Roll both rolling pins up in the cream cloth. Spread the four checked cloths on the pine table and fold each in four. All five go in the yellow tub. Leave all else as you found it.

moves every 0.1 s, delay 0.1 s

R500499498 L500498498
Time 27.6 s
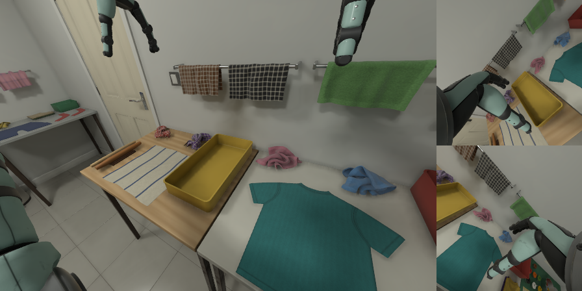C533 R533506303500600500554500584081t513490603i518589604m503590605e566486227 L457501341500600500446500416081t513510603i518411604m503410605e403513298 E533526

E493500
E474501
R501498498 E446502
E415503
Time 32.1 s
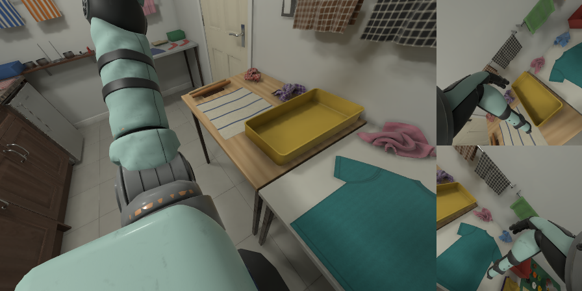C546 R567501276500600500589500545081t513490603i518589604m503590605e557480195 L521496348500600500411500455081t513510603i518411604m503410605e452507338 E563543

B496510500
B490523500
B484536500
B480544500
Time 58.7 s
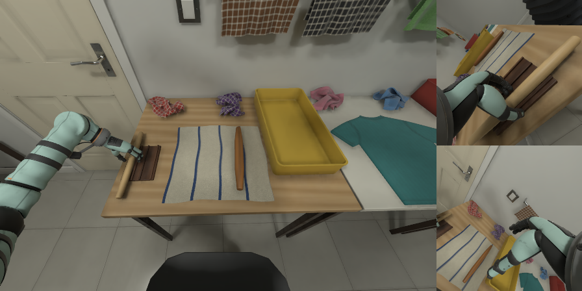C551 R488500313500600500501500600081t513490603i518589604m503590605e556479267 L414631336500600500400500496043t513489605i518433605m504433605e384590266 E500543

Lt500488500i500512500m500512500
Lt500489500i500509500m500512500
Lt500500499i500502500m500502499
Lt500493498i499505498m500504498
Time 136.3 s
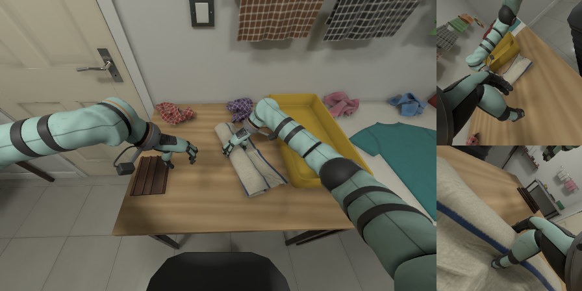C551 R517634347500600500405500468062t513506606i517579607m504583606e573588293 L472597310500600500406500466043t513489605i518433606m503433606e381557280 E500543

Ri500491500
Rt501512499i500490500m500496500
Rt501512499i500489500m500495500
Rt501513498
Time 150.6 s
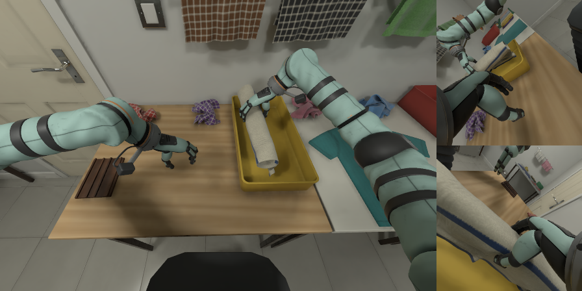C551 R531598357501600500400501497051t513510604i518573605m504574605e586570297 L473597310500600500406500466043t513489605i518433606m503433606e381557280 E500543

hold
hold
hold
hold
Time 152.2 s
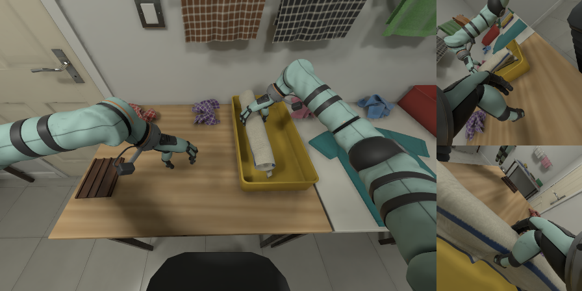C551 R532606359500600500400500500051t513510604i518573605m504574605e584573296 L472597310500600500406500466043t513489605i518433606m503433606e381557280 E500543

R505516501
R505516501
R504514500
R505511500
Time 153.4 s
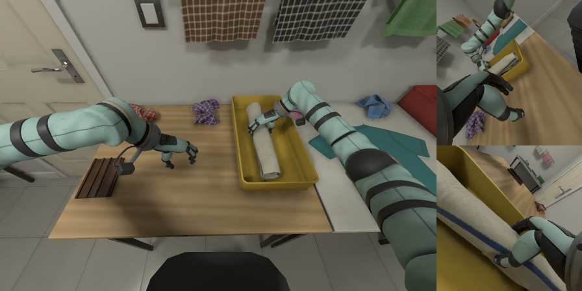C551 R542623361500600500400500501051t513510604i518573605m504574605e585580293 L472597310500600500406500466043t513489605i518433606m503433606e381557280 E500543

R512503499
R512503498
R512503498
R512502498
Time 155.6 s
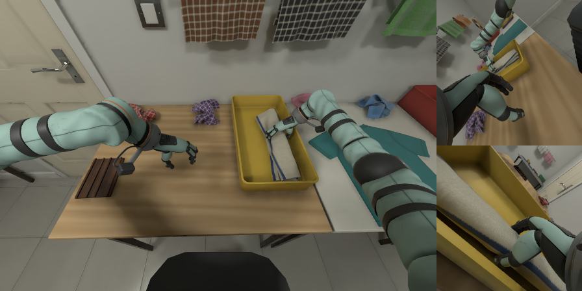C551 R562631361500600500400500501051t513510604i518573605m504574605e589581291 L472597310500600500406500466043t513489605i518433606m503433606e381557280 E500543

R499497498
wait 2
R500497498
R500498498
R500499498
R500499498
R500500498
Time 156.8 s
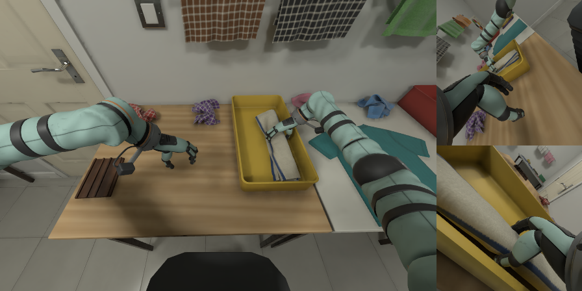C551 R563632361501600500400501501051t513510604i518573605m504574605e588581291 L472597310500600500406500466043t513489605i518433606m503433606e381557280 E500543

R500500498
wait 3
R499500498
R499500498500500500500t501514499i499489500m500494500
R499499499t500499501i500499501m500501501
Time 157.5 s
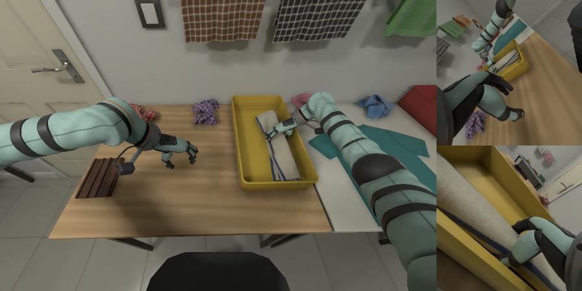C551 R563633361500600500400500501050t513510604i518573605m504574605e588581291 L472597310500600500406500466043t513489605i518433606m503433606e381557280 E500543

R498499499t500496500i500500501m500500501
Rt500490500i500506500m500506500
R499499498t500486499i500511499m500511500
Rt500487499i500513498m500512499
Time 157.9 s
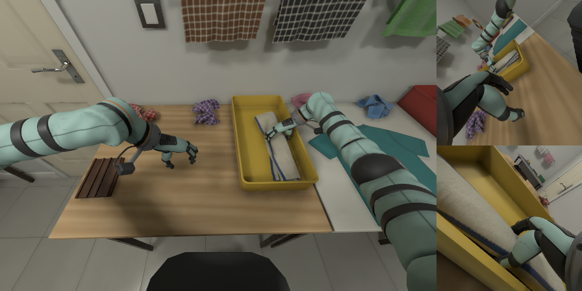C551 R562633361500600500400500501058t513504604i518575606m504575605e588581292 L472597310500600500406500466043t513489605i518433606m503433606e381557280 E500543

Rt500494500i500508499m500511500
Rt500500501i500501500m500507499
Ri500497501
Rm500502500
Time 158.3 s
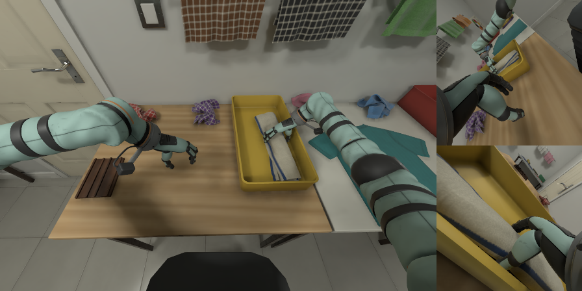C551 R562633361500600500400500501081t513493604i518587605m504587605e588581291 L472597310500600500406500466043t513489605i518433606m503433606e381557280 E500543

Rt500501500m500497501
Rm500495501
R500497499
R500496499m500497500
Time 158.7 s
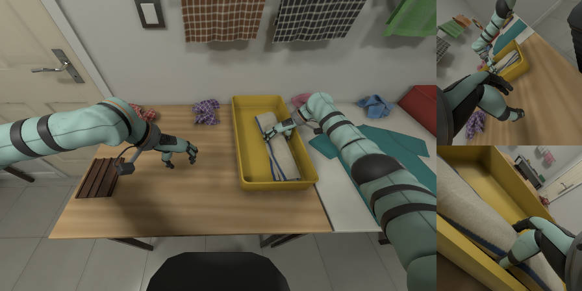C551 R562633361500600500400500501077t513495605i518584605m504586605e588581291 L472597310500600500406500466043t513489605i518433606m503433606e381557280 E500543

R500494498
R500491498
R500489498
R500486498
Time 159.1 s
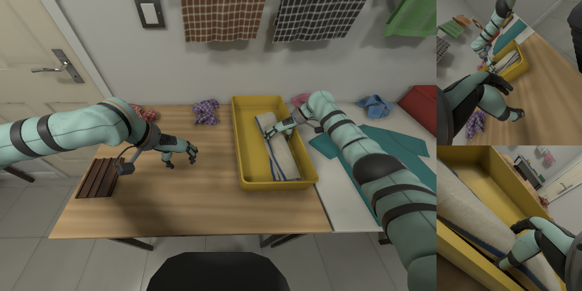C551 R562632361500600500400500501076t513495605i518583606m504584605e589581291 L472597310500600500406500466043t513489605i518433606m503433606e381557280 E500543

R500485498
R499483499
R499482498
R499479496
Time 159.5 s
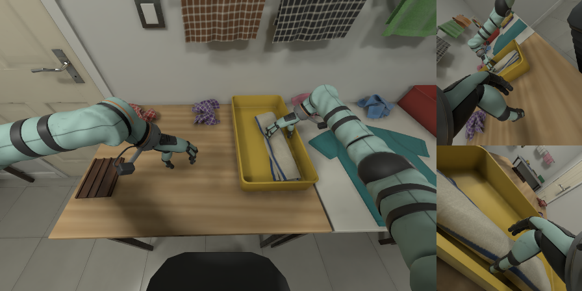C551 R562625361500600500400500501076t513495605i518583606m504584605e591579291 L472597310500600500406500466043t513489605i518433606m503433606e381557280 E500543

R498476495
R496474493
R496473492
R496474491
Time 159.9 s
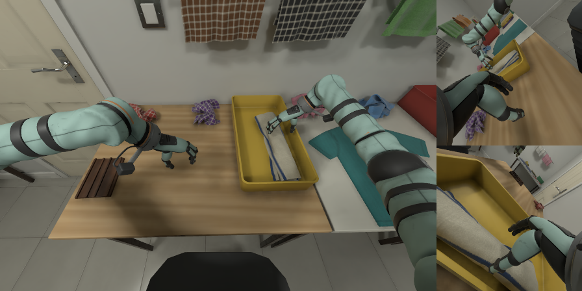C551 R561616359501600500400501501076t513495605i518583606m504584605e594576290 L472597310500600500406500466043t513489605i518433606m503433606e381557280 E500543

R496476490
R496479490500502500500t500501500
R496481490500503501500t500502500i500498500m500498500
R496482489499505501500t500504501i500497501
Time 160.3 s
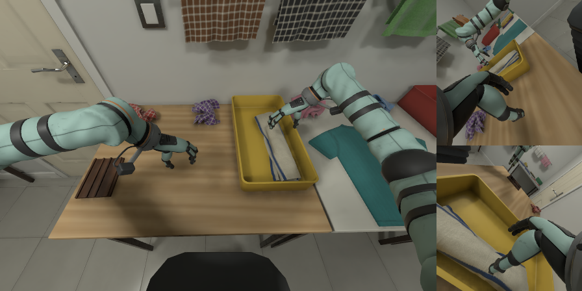C551 R559606355501600501400501503076t513495605i518583606m504584605e599573288 L472597310500600500406500466043t513489605i518433606m503433606e381557280 E500543

R496482487499507500500t500501500i500499500m500498500
R496483486500510500500t500503500i500498500
R496484486500512500500t500513501i500492501m500496500
R496485485500513501500t500502499i500498499m500495500
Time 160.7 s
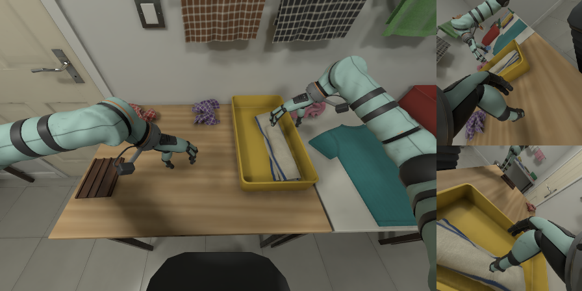C551 R557598350501600500401501514070t513498605i518581606m504582605e605572284 L472597310500600500406500466043t513489605i518433606m503433606e381557280 E500543

R496486483500515501500t500501499i500498499m500495500
R496486482500517500500t500499499i500500499m500495500
R496487482500517500500t500503500i500496500m500495500
R496491485500514501500t500503500i500498500m500499500
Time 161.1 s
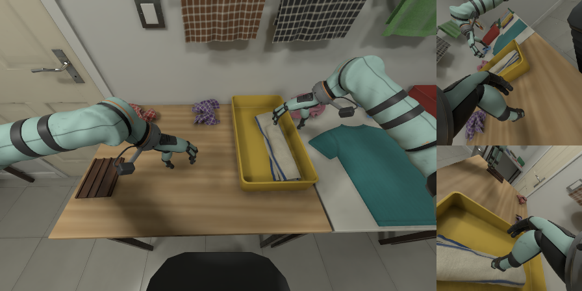C551 R555592344501600501407500537061t513503605i518577605m504576605e613569277 L472597310500600500406500466043t513489605i518433606m503433606e381557280 E500543

R497493489500510501500t500514500i500491500m500496500
R499496494499505500500t499500500i500499500m500499500
Rt500510500i500493500m500495500
Rt500496500i500501500m499500500
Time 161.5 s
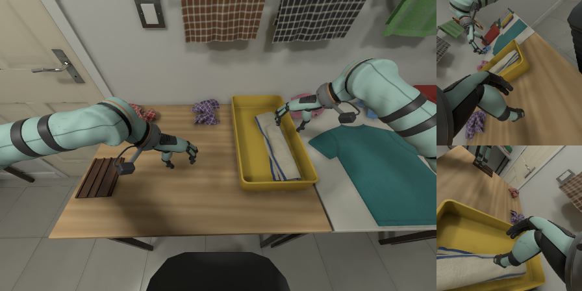C551 R554590339500600500414500551048t513511605i518571605m504572605e616567273 L472597310500600500406500466043t513489605i518433606m503433606e381557280 E500543

Ri500501500
Rm500502500
hold
E497492
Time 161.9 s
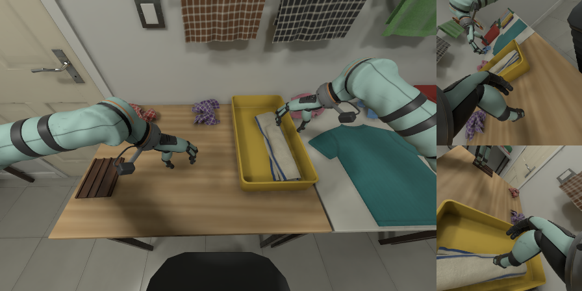C551 R554590339500600500414500551051t513508605i518571605m503572605e616567273 L472597310500600500406500466043t513489605i518433606m503433606e381557280 E500543

E489468
E477436
E467410
E463400
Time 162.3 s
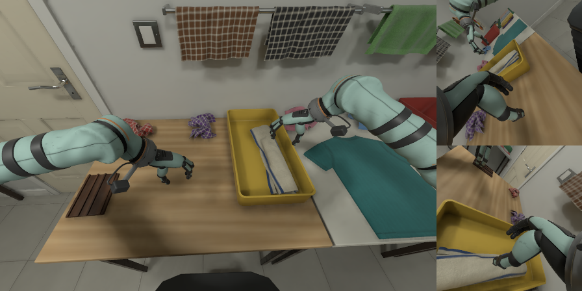C545 R550592340500600500412500547052t513507605i518572605m504572605e615569277 L469600308500600500407500463043t513489605i518433606m503433606e379559274 E498536

E467411
E478440
hold
hold
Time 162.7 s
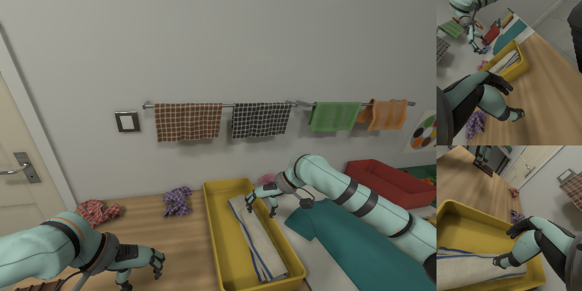C522 R534601344500600500406500534052t513507605i518572605m504572605e607578291 L458608301500600500413500450043t513489605i518433606m503433606e374568255 E489514

hold
hold
hold
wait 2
B500507500
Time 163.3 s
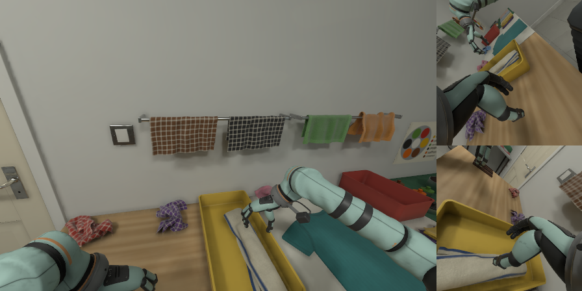C520 R532602345500600500406500533052t513507605i518572605m504572605e606579292 L457609300500600500414500449043t513489605i518433606m503433606e374569253 E488512

B500520499
B500530498
B500530498
B500520499
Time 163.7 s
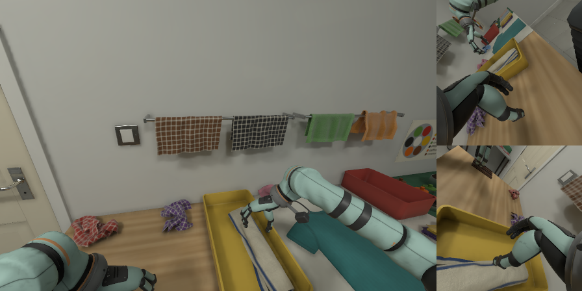C520 R531602345500600500406500533052t513507605i518572605m504572605e606579293 L456609300500600500414500448043t513489605i518433606m503433606e374569252 E488512

hold
hold
hold
hold
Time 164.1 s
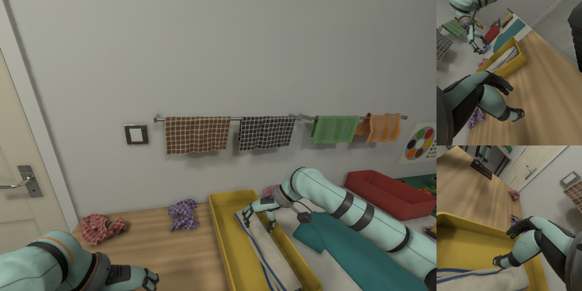C520 R533602345500600500406500533052t513507605i518572605m504572605e606579292 L458609301500600500414500449043t513489605i518433606m503433606e374569253 E489512

hold
hold
R497498498
hold
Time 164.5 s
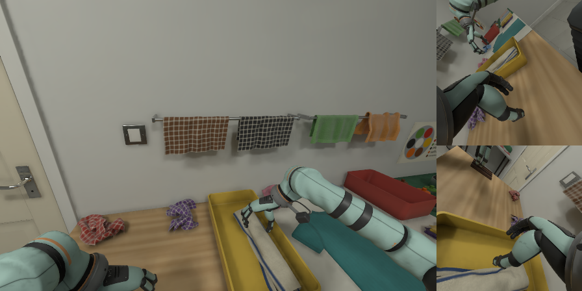C520 R532601345501600500406501533052t513507605i518572605m504572605e607579293 L457609301500600500414500449043t513489605i518433606m503433606e374569253 E488512

hold
hold
E505508
E519530
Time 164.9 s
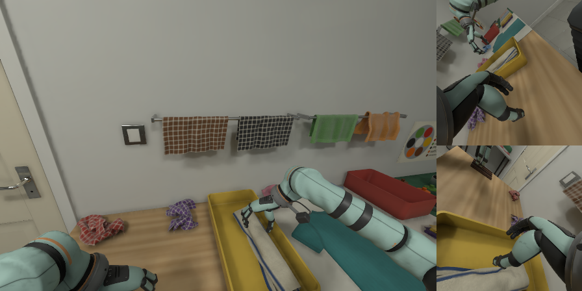C520 R532602345500600500406500533052t513507605i518572605m504572605e605579292 L457609301500600500414500449043t513489605i518433606m503433606e373569253 E489512

E535556
E544569
E538560
hold
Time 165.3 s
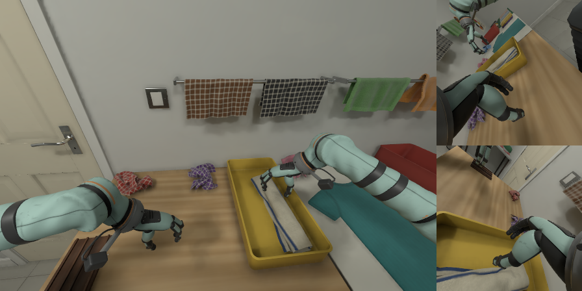C533 R548596339500600500411500546052t513507605i518572605m504572605e614574277 L468604306500600500408500461043t513489605i518433606m503433606e379564271 E497525

hold
hold
hold
hold
hold
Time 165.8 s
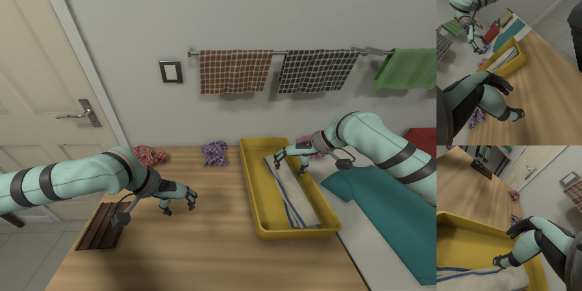C538 R554594337500600500414500551052t513507605i518572605m504572605e616572271 L472602308500600500406500466043t513489605i518433606m503433606e381562278 E500530

hold
R500497499498503501500m500499500 L499497503498496499500
R500496500495506503500 L499495507495492497500
R500495501494509505500t500504500i500497500m500498500 L499493510493489495500
R501493502493511506500t500501500i500499500 L498492513492487494500
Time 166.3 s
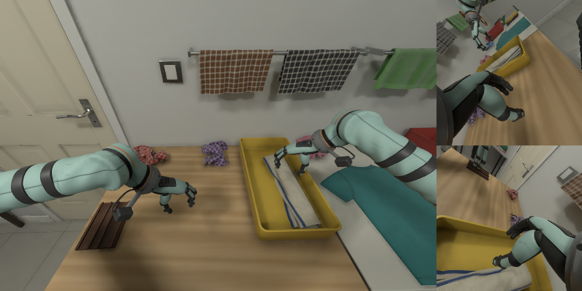C538 R554594337497600495417500556052t513507605i518572605m504572605e616571271 L472601310503600494409501459043t513489605i518433606m503433606e381561278 E500530

R501493503492512507500t500503500i500498500 L498492515491486494500
R500493503492512508500t500499500 L498491515491486494500
R501493504493512507500 L498491516492486493500
R501493505493511507500t500499500 L498492516493486493500
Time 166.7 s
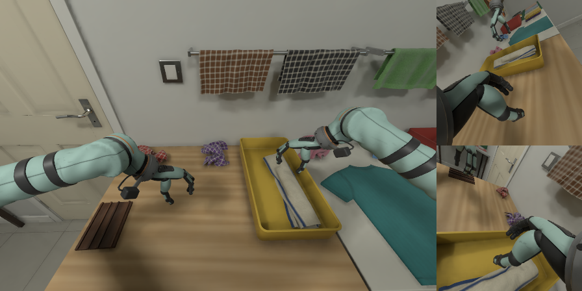C538 R554591338484598485429499570048t513509605i518570605m504571605e617569271 L472597317515597482420501440043t513489605i518433606m503433606e381560278 E500530

R500493505493511508500t500500499m500499500 L498492516493486493500
R501494506494511508500t500501500 L498492516493487493500
R501494507495511508500t500504500i500497500m500498500 L498492516494487492500
R501493507495511508500t500501500i500499500 L498492516494487492500
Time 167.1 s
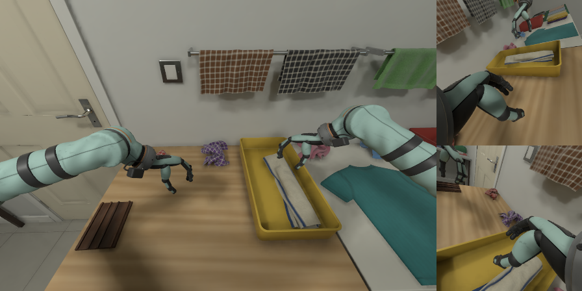C538 R554589341469593479442500582048t513509605i518570605m504570605e617569271 L472594325530592476434502425043t513489605i518433606m503433606e381560278 E500530

R501493507495511508500m500499500 L498492517494488492500
R500493508496510508500 L498492517495488492500
R500494509496510509500 L498492517496488492500
R500494509496510509500t500501500i500499500 L498492517496488492500
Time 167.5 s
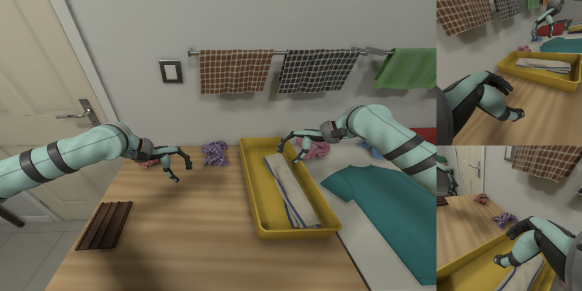C538 R554586345454586478456499590046t513510604i518568605m504569605e617569271 L472591333546585475450501413043t513489605i518433606m503433606e381561278 E500530

R500493510497510508500m500499500 L498492517496488492500
R500493510498510508500 L498492517496489491500
R500493510498510509500 L498492518497489491500
R500493511498510509500 L499492518497489492500
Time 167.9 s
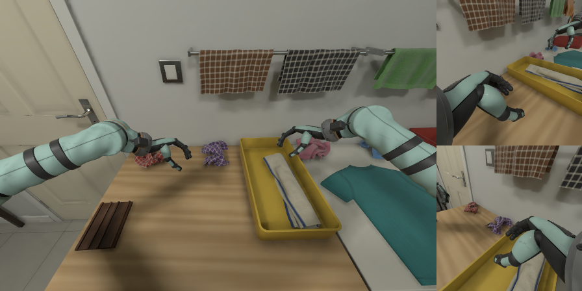C538 R554584350440578482471499596044t513511604i518568605m504568605e617570271 L471588341560577479466501406043t513489605i518433606m503433606e382562279 E500530

R500493512498510509500 L499492518498489492500
R500493511498510509500i500499500 L499492519498489491500t500499500
R500493511499510509500m500499500 L499492519498489491500
R500494512499509509500 L499492518499490492500
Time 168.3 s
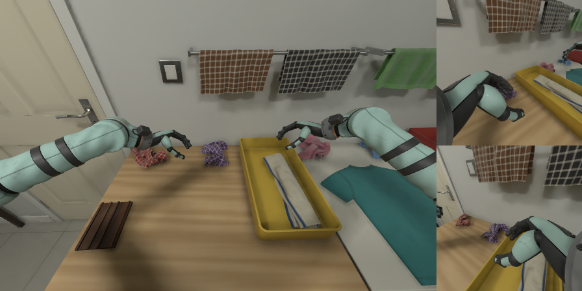C538 R554581356428568490486499599044t513511604i518567605m504568605e616571271 L471584350573567487482500402043t513489605i518433606m503433606e383563280 E500530

R499494513499509509500 L499492518500490492500
R499493513500509508500t500501500 L499492519500490491500
R499493512500509508500 L499492519500490491500
R499493513500509509500 L499492519500490491500
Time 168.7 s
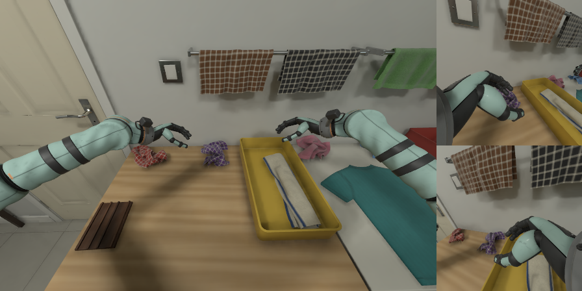C538 R553578363419558500500500600043t513511604i518567606m504567605e615573272 L471581360582557498497500400043t513488605i518433606m503433606e385565282 E500530

R499493513501509509500 L499492519501490492500
R499493513501509509500 L499492520501490492500
R498493513501509509500 L500492520502491492500
R498493514501509509500 L500492520502491492500
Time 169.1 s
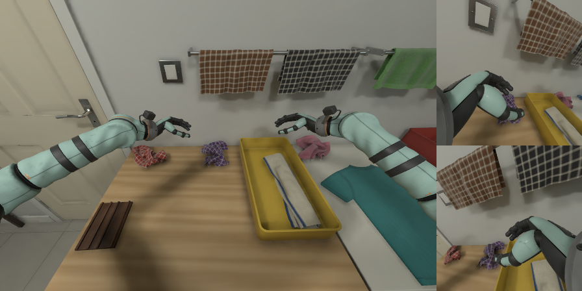C538 R553575370412546512513500599043t513512604i518567606m504567605e613575274 L471578370588546511512500401043t513488605i518433606m503433606e388567284 E500530

R497493515502509509500 L501492520502491492500
R495493517503509508500 L504492521503490491500
R493494519503510508500 L506492522503490491500
R492493522503510509500 L508492522503490491500
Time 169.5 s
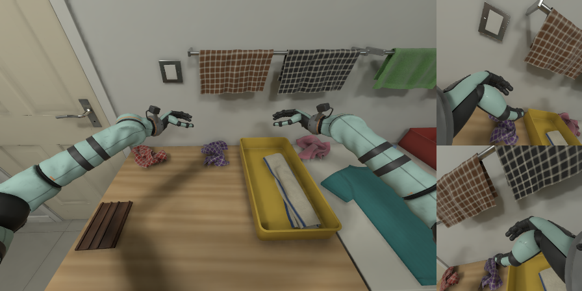C538 R551572378409534525527500596043t513512604i518567606m504567605e610577276 L473575380591534524526500403043t513488605i518433606m503433606e394572288 E500530

R490493523503510509500 L511492523504490491500
R489493524504510509500 L512492524505490491500
R488493526505510509500 L513492524505489491500
R487492527505511509500 L514492524504489490500
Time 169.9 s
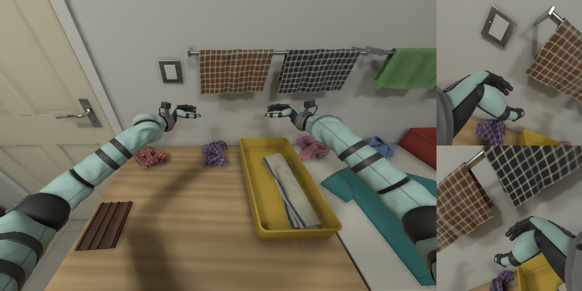C538 R547570390410519540541500591042t513512604i518567606m504567605e603579282 L478571391590519539540501408043t513488605i518433606m503433606e406580292 E500530

R487492528505511509500 L515492524505489490500
R487492527505511509500 L515492524505489491500
R489495522504509507500 L512494519504491493500
R492496515503506505500 L509495513503494495500
